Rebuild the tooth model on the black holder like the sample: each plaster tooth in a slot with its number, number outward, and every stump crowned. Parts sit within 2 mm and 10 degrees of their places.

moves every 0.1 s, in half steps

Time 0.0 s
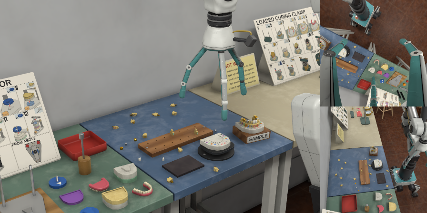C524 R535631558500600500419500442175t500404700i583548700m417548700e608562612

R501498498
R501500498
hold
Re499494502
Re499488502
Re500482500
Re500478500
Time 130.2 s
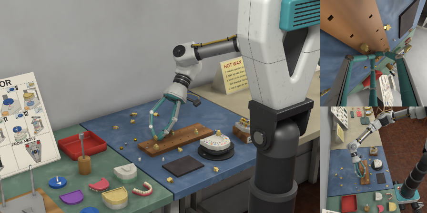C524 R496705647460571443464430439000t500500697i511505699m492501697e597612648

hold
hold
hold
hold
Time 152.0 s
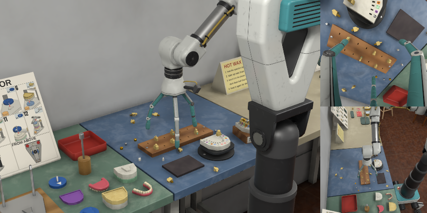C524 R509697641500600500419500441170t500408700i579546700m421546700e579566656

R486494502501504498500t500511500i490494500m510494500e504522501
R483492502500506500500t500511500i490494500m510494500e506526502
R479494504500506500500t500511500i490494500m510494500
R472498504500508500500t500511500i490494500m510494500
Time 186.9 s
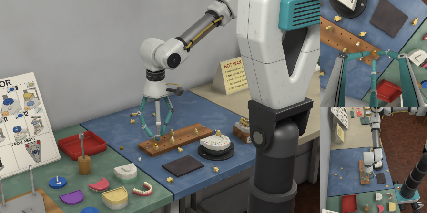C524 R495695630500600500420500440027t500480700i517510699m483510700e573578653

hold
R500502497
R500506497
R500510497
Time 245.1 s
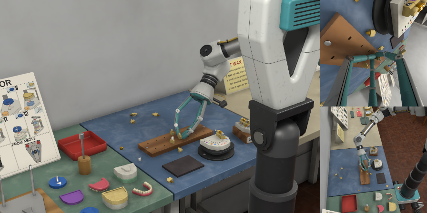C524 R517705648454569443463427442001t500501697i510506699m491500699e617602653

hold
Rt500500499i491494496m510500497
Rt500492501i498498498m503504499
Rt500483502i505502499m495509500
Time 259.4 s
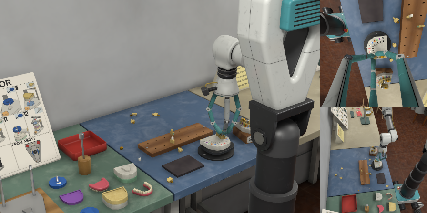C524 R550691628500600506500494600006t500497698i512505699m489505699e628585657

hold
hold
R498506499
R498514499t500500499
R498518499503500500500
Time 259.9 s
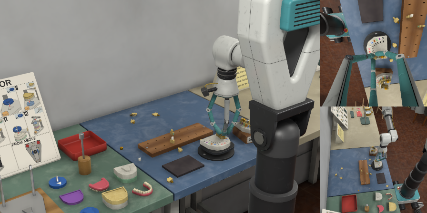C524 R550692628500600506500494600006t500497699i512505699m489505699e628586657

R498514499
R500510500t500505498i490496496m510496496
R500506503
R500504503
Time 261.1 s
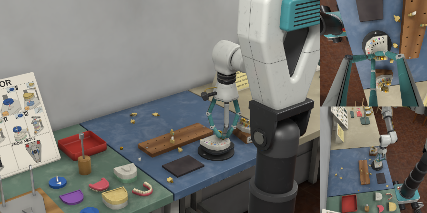C524 R550695629500600507500493600005t500498698i512505699m489504699e627587656

hold
R500500497
R500502497
R500504497
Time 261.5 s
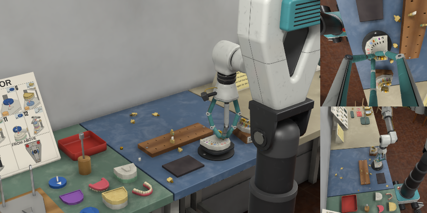C524 R550695629500600507500493600005t500498698i512505699m489504699e627588656

R500504497
R500504497i488498496
R500506497m512498496
hold
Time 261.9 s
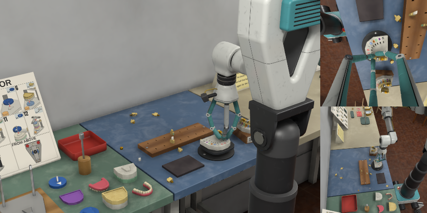C524 R550696629500600507500493600005t500498698i512505699m489504699e627588656

Ri489497496
hold
hold
Rt500502499m511498497
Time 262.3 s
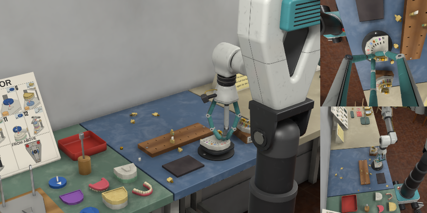C524 R550697629500600507500493600005t500498698i512505699m489505699e627588656

Rt500501500i495499499m505499499
Rt500499500i501500500m499500500
Ri501501500m499501500
Rt500498500i501501500m499501500
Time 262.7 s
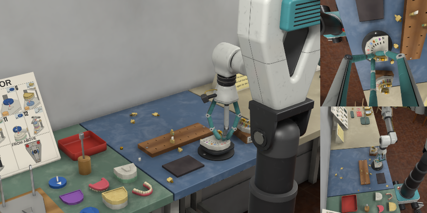C524 R550697629500600507500493600009t500497698i514506699m487505699e627588656

Rt500498500i502501500m499501500
Rt500496500i503502500m497502500
Rt500487501i506505500m494505500
Rt500487501i504504500m496504500
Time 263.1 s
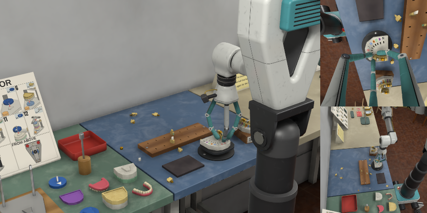C524 R550697629500600507500493600024t500486699i518510699m482509700e627588656

Rt500491501i501502500m499502500
Ri498499500
Rt500497501i498499500
hold
Rt500497501
Rt500497501
hold
Rt500497501
R500496497
R500488497t500496501
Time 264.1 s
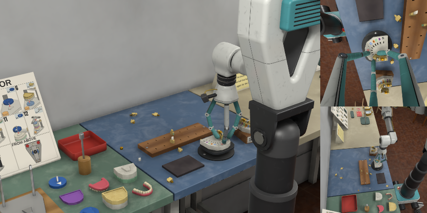C524 R550697629500600507500493600027t500481699i517510699m482510699e627588656

R500476497
R500462497t500500499
R498454496500498500500t500502499e509470504
R494452498504488498500t500502500
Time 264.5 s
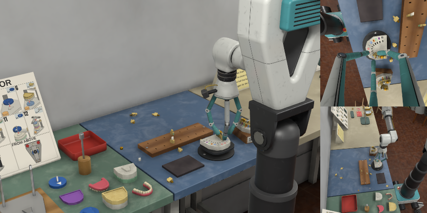C524 R550692629500600507500493600028t500479699i517510699m482510699e628586657

R488456499506472495500
R478466496513446492500t500501500
R471476496517426488500
R465488497522412484500e423478513
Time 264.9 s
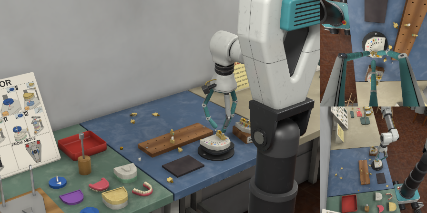C524 R548686629501599513475488596027t500480700i517510699m482510699e623582658

R461496499523406480500
R458504499524402475500e414494505
R456506499523402472500e416506499
R456510499523404470500e419522492
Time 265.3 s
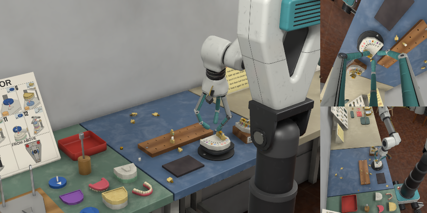C524 R541686631503596527427484567027t500480699i517510699m482510699e607581660

R457512498522404467500e421524489
R456514499521406461500e424530485
R457516498521406458500e417524481
R456516499522408454500e408510479
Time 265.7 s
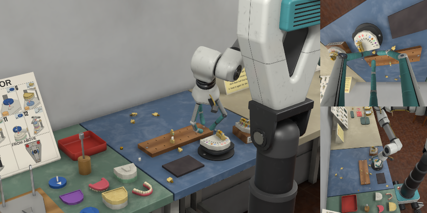C524 R534689632505591540402497518027t500480699i517510699m482510699e593585658

R456516499521410451500
R456516499521412448500e409506472
R457518498521414446500e414510468
R457520498520416443500e406500462
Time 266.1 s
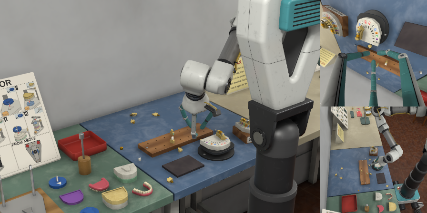C524 R527691633506584553409526469027t500480699i517510699m482510699e577586653

R456520499520418440500e399494455
R457522501519420437500e413510453
R458528499519424434500e420516450
R464534498517428433500e420520443
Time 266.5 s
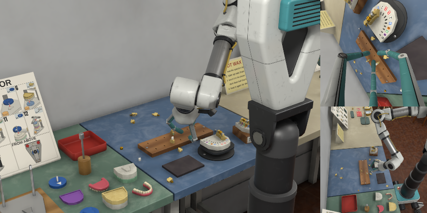C524 R520695635507576565446558439027t500480699i517510699m482510699e561587646

R466538499517434438500e433528445
R473540500513448450500e458540456
R482540497509466464500e477540468
R491526498504482481500
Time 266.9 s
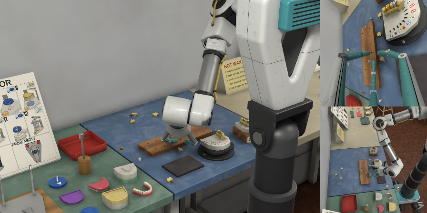C524 R515701635508568573488573433027t500480699i517510699m482510699e552592638

R497512498
R498502499501496498500
hold
hold
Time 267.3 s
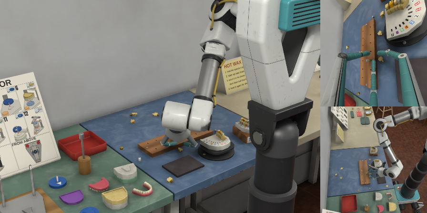C524 R515703636508567574493574433027t500480699i517510699m482510699e551594636

hold
hold
R500510490500498500500e510522500
R500520483500496500500e520544497
R501528478500494500500
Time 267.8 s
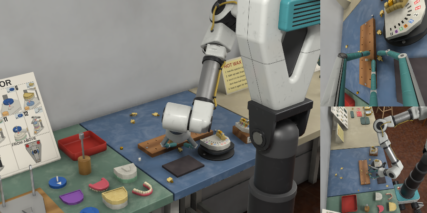C524 R515704635507567574494574433026t500480699i517510699m483509699e553596636

R500526483500494500500
R498520489e508526493
R499514492e512526497
hold
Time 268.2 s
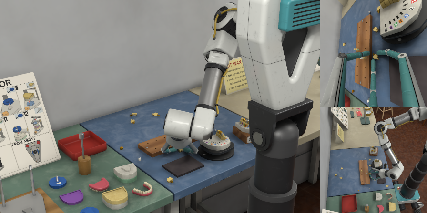C524 R515708633505567574495574433025t500480699i517507699m483507699e554602635

Ri500503501m499504501
Ri500506501
Rm500507501
Rt500503500i497504501m502504501
Rt500505500i496502501m504502501
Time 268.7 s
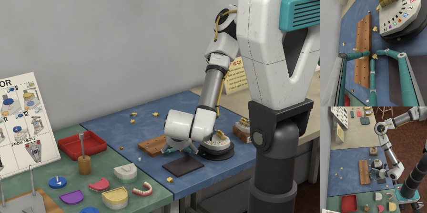C524 R515708632505567574495574433024t500481699i517506699m483506699e555603635

Rt500505500i496502501
Rt500505500i495501501m505501501
Rt500505500i495501501m505501501
Rt500505500i495501500m505501500
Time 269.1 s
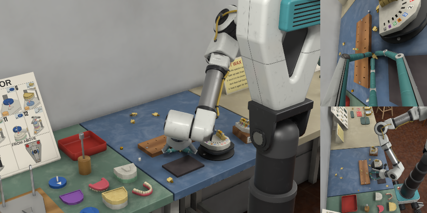C524 R515708632505567574495574433012t500488699i512503699m488503699e555603635

Rt500505500i494500500m501503500
Rt500505500i494500500
Rt500505500i494500500
Rt500504500i493500499
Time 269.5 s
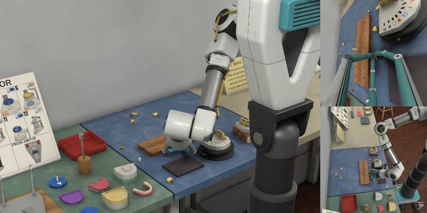C524 R515708632505567574495574433006t500495700i510502700m488503699e555603635

Ri493499499
Rt500503499i494500498m505501499
Rt500507497i489498496m510498497
Rt500509496i486496495m514496496
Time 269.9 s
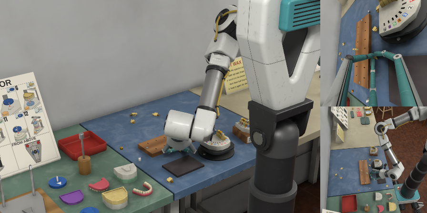C524 R515708632505567574495574433003t500497699i509502700m488503699e555603635

Ri486496495m513496496
hold
hold
R500498500
R500494500
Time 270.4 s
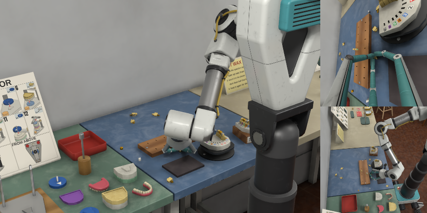C524 R515708632505567574495574433002t500498699i509502700m489503699e555603635

R500488500
R500482497
R500480497i486494494
R500482497
